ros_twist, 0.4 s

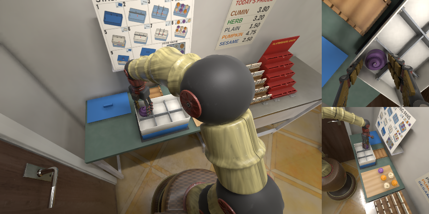R 495 277 117, -3 -4 -100, -51 -86 4, 68. Base. Camera 48 192 770, 57 -2 -82, -3 -100 0

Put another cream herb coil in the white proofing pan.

twist: {linear: {x: -0.001, y: 0.000, z: 0.049}, angular: {x: 0.00, y: 0.00, z: 0.00}}
gripper: {position: 0.068}
cmd_vel: {linear: {x: 0.000, y: 0.000}, angular: {z: 0.000}}
